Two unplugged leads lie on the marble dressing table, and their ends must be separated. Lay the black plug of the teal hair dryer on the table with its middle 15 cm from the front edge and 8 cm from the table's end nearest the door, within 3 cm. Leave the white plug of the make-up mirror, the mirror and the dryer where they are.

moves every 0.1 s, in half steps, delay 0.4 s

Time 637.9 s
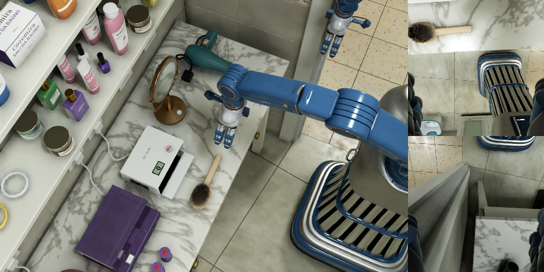C565 R599841497500600500456500410115t500428616i515570617m485570617e656735490 L510826412500600500544500590115t500572616i515429617m485429617e573747374

hold
R500502500 L500502500
R500510500e500512500 L500510500e500512500
R500522500e502524499 L502522499e500524500
R502534499e502536499 L502534499e502536499
R502542499e500542500 L500542500e500542500
R502550499e495546503 L500550500e498546501
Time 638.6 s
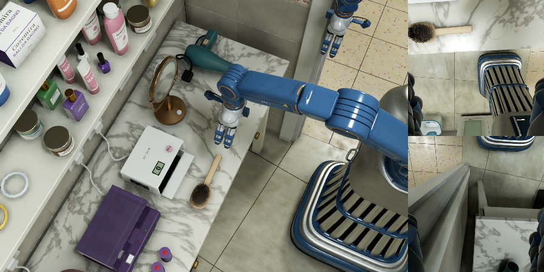C565 R599841497500600500456500410115t500428616i515570617m485570617e656735491 L510826412500600500544500590115t500572616i515429617m485429617e573747374

R500552500e493546505 L500552500e498544501
R500546500e497542502 L502546499e500542500
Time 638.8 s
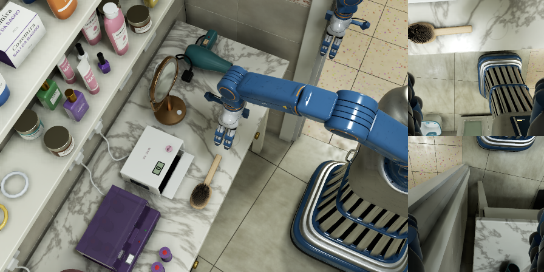C565 R599844497500600500456500410115t500428616i515570617m485570617e656739491 L510830411500600500544500590115t500572616i515429617m485429617e573752374

R501540502e500540500 L502540499e500540500
R502536499e502538499 L500536500e500540500
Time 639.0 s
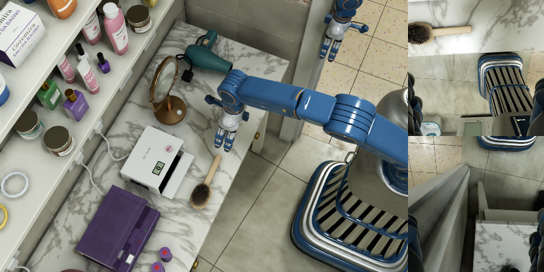C565 R599848497500600500456500410115t500428616i515570617m485570617e656742491 L510834412500600500544500590115t500572616i515429617m485429617e573754374

R500538500e500540500 L500538500e500540500
R500538500e502540499 L500538500e502540499
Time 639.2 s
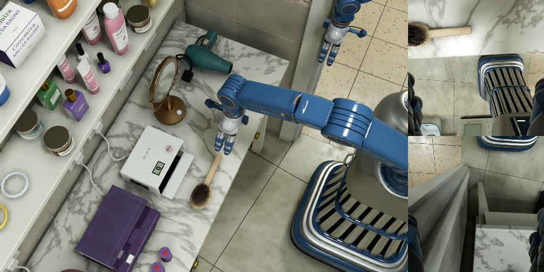C565 R599854497500600500456500410115t500428616i515570617m485570617e655747491 L510840412500600500544500590115t500572616i515429617m485429617e573759374

R500540500e502540499 L500538500e502540499
R502540499e500540500 L502538499e500540500
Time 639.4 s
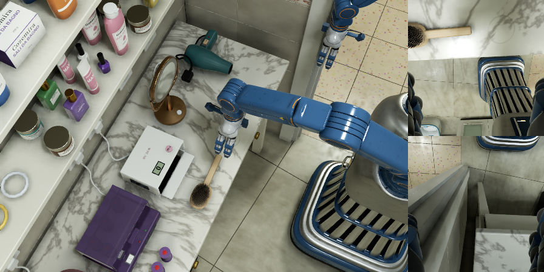C565 R599859497500600500456500410115t500428616i515570617m485570617e655751491 L510844411500600500544500590115t500572616i515429617m485429617e573764374

R502540499e500540500 L502540499e500540500
R500540500e500540500 L500540500e500540500
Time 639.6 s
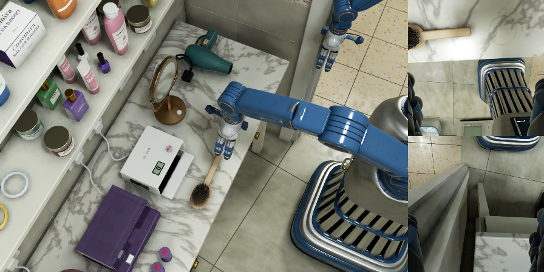C565 R599864497500600500456500410115t500428616i515570617m485570617e655758491 L510850411500600500544500590115t500572616i515429617m485429617e573770374

R500538500e500540500 L500538500e500540500
R500538500e500540500 L500538500e500540500
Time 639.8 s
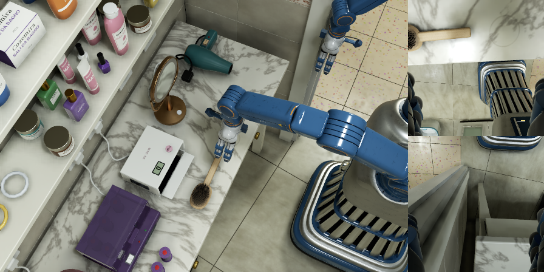C565 R599868497500600500456500410115t500428616i515570617m485570617e655760491 L510853412500600500544500590115t500572616i515429617m485429617e573773374

R500538500e502540499 L502538499e500540500
R500540500e502540499 L502540499e500540500
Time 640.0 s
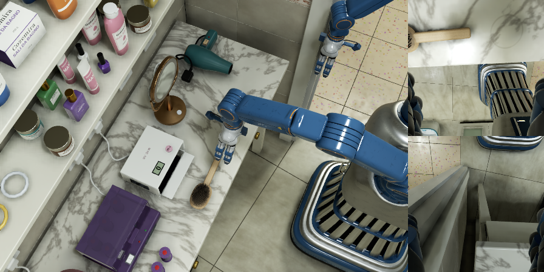C565 R599872497500600500456500410115t500428616i515570617m485570617e655765491 L510858411500600500544500590115t500572616i515429617m485429617e573777374

R502538499e502540499 L501538502e500540500
R502532499e505538497 L501532502e502538499
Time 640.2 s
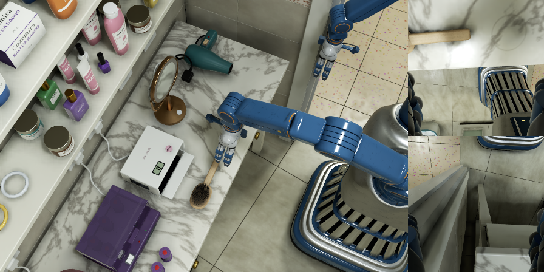C565 R599878497500600500456500410115t500428616i515570617m485570617e655771491 L510863412500600500544500590115t500572616i515429617m485429617e573784374

R500522500e507530495 L500522500e502532499
R500510500e503516498 L500510500e502516499
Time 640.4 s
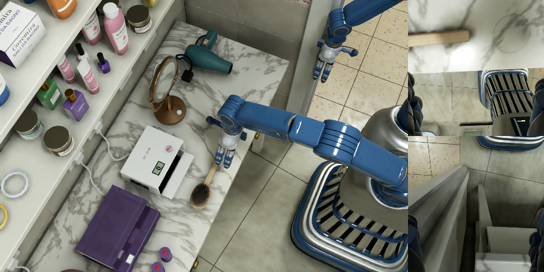C565 R599882497500600500456500410115t500428616i515570617m485570617e655776491 L510867411500600500544500590115t500572616i515429617m485429617e573788374

hold
hold
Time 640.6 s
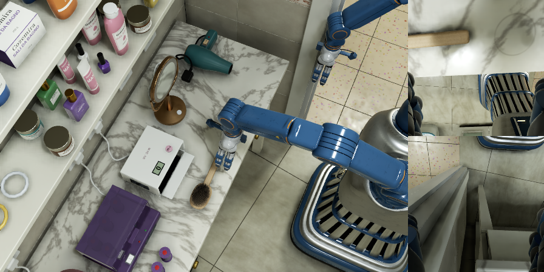C565 R599885497500600500456500410115t500428616i515570617m485570617e655778491 L510871412500600500544500590115t500572616i515429617m485429617e573790374

L502502499
hold
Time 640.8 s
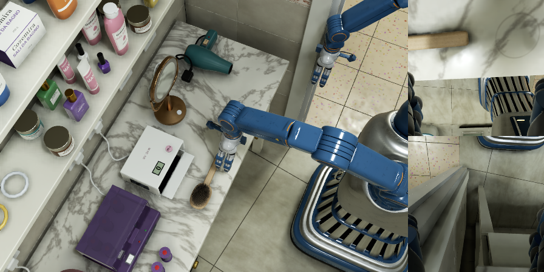C565 R599888497500600500456500410115t500428616i515570617m485570617e656782490 L510873412500600500544500590115t500572616i515429617m485429617e573794374

Lt500499500i500501500m500501500
L498500514502500503500t500494500i500507500m500507500
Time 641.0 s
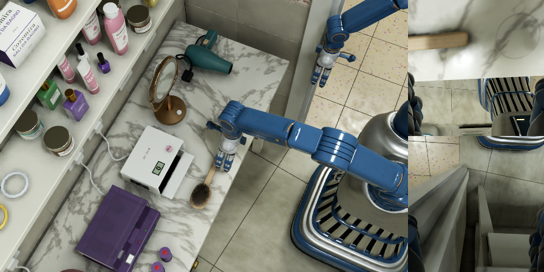C565 R599888497500600500456500410115t500428616i515570617m485570617e656782490 L510873412500600500544500590115t500572616i515429617m485429617e573794374

L491500533505500507500t500488500i500512500m500512500
L487498551509500509500t500488500i500511500m500511500
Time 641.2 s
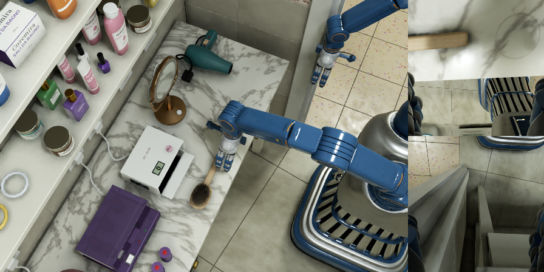C565 R599888497500600500456500410115t500428616i515570617m485570617e656782490 L510874412500600500544500590115t500572616i515429617m485429617e573794374

L484496560511500512500t500489499i500510499m500510499
L484496570513502515500t500489499i500511499m500511499
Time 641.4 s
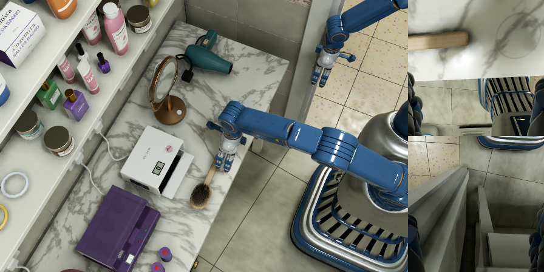C565 R599888497500600500456500410115t500428616i515570617m485570617e656782490 L510874412500600500544500590115t500572616i515430617m485430617e573794374

L482494579518502519500t500489500i500511500m500511500
L482494581521500522500t500488500i500512500m500512500
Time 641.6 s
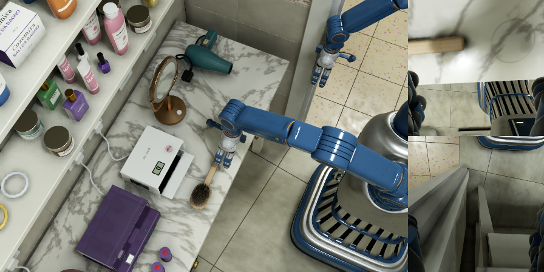C565 R599888497500600500456500410115t500428616i515570617m485570617e656782490 L509874415498600502544500590108t500566616i515436618m485436618e573795375

L483494583522500524500t500488500i500512500m500512500
L484494582522502524500t500494500i500505500m500505500
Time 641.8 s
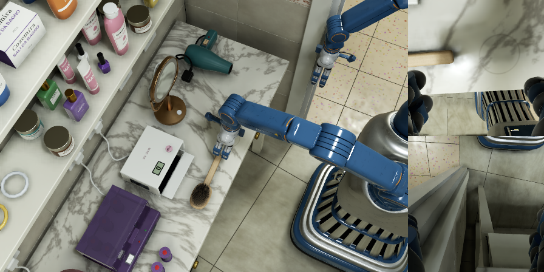C565 R599888497500600500456500410115t500428616i515570617m485570617e656782490 L507873421494600506544498590094t500559616i515442618m485442618e572796378

L485492579522502524500t500490498i500508499m500508499
L484494575522500524500t500497500i500503500m500503500
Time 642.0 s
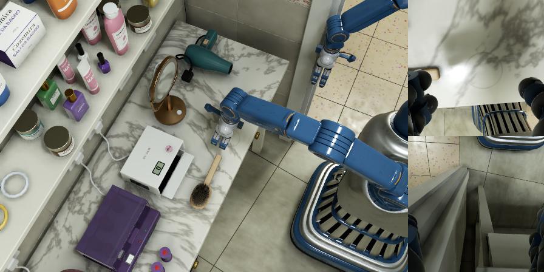C565 R599888497500600500456500410115t500428616i515570617m485570617e656782490 L505873430487598512545495589082t500553616i515448617m485448617e572796380

L483496573523500525500t500498500i500503500m500503500
L482496572523502525500t500487497i500511498m500511498
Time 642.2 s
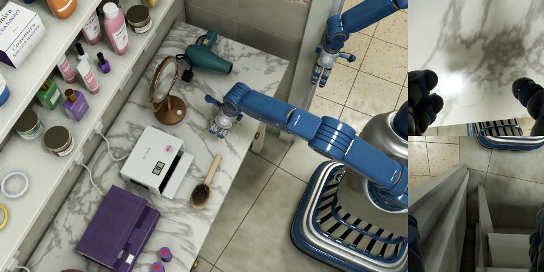C565 R599888497500600500456500410115t500428616i515570617m485570617e656782490 L503872439479596520545492589069t500546616i515455617m485455617e573796383

L482498572522502524500t500499500i500502500m500502500
L480500568522502524500
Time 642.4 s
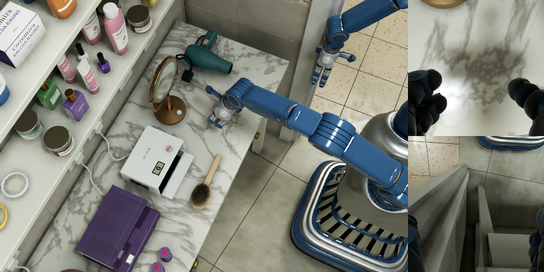C565 R599888497500600500456500410115t500428616i515570617m485570617e656782490 L502872448471592527547489588062t500543616i515458617m485458617e573797385

L479502564521500522500
L476506556518500519500
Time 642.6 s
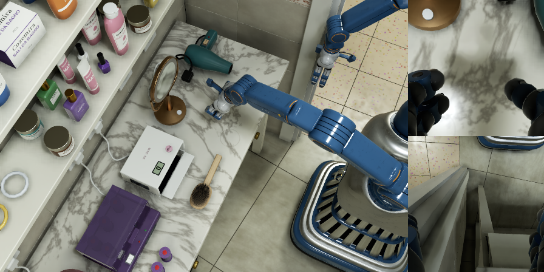C565 R599888497500600500456500410115t500428616i515570617m485570617e656782490 L499871458461584537549485586057t500540616i515460617m485460617e574798390

L475510552517502517500
L476516539513500515500
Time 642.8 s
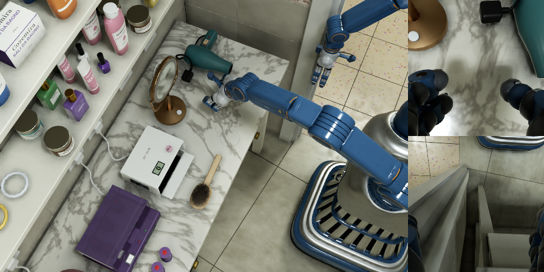C565 R599888497500600500456500410115t500428616i515570617m485570617e656782490 L498871464456579542550483585047t500534614i515465616m485465616e574798392

L477518526511500512500
L484512516506500508500
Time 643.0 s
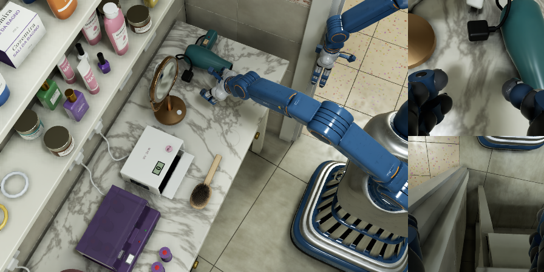C565 R599888497500600500456500410115t500428616i515570617m485570617e656782490 L496871471450572548552481583052t500538615i515463617m485463617e574801396

L492506503
hold
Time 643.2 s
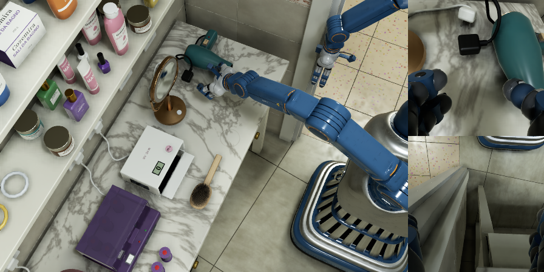C565 R599888497500600500456500410115t500428616i515570617m485570617e656782490 L493872477446565553554479582054t500539615i515462617m485462617e573804400

hold
L488510504i500501500m500501500
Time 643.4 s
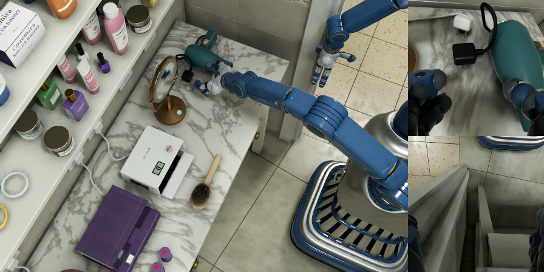C565 R599888497500600500456500410115t500428616i515570617m485570617e656782490 L491874481443561555555478581054t500539615i515462617m485462617e572807403

L474520508t500499500
L469528512500502500500t500494499i500505499m500505499
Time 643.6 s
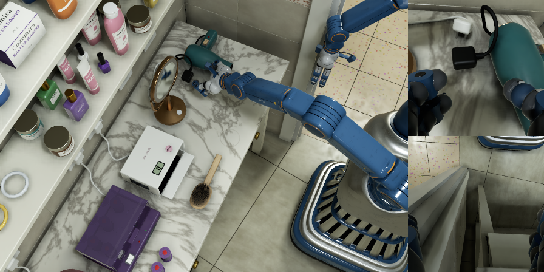C565 R599888497500600500456500410115t500428616i515570617m485570617e656782490 L489875481442560555555478581054t500539615i515462617m485462617e572808404

L469528515501504502500t500498500i500501500m500501500
L469526515t500494499i500505499m500505499
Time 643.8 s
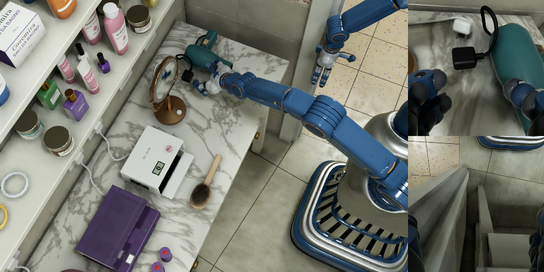C565 R599888497500600500456500410115t500428616i515570617m485570617e656782490 L489875481442560555555478581054t500539615i515462617m485462617e571810404

L472524512t500500501i500501501m500501501
L476520512t500496500i500503500m500503500
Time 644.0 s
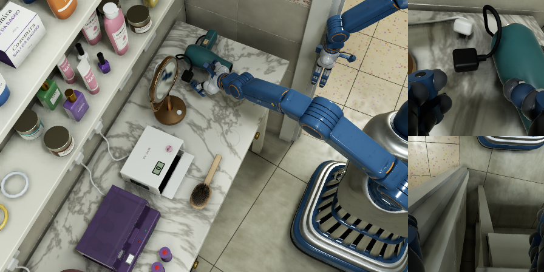C565 R599888497500600500456500410115t500428616i515570617m485570617e656782490 L487877482442560555555479581054t500539615i515463617m485463617e570812405

L480518509t500501501i500500501m500500501
L484514509
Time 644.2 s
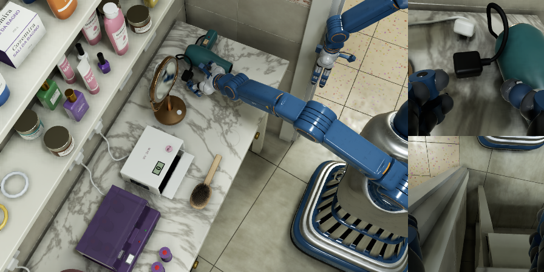C565 R599888497500600500456500410115t500428616i515570617m485570617e656782490 L483880484442559556556479580049t500536615i515465617m485465617e567818405

L487510506t500498500i500502500m500502500
L496504505t500492500i500508500m500508500
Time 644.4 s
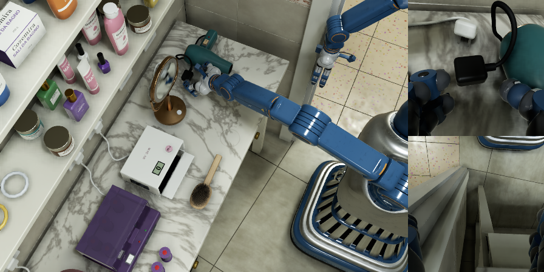C565 R599888497500600500456500410115t500428616i515570617m485570617e656782490 L480883485443559556556479580046t500534615i515466617m485466617e565824405

L501500504t500488500i500512500m500512500
L502498503t500488500i500512500m500512500
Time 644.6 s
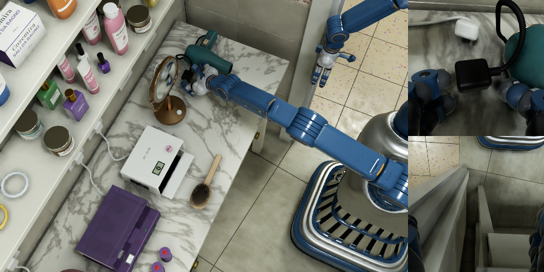C565 R599888497500600500456500410115t500428616i515570617m485570617e656782490 L478885487443559557556479580044t500534615i515467617m485467617e563829406

Lt500497499i500502499m500502499
Lt500491495i500506496m500506496
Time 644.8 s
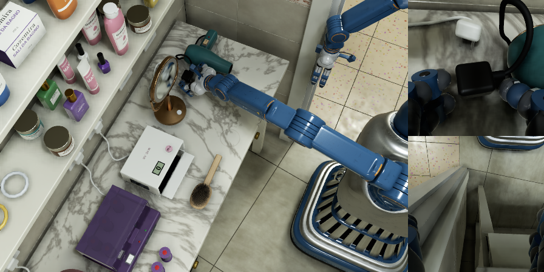C565 R599888497500600500456500410115t500428616i515570617m485570617e656782490 L476887487443559556556479580045t500534616i515466617m485466617e563832407

Lt500486492i500510494m500511494
Lt500485491i500512494m500512494
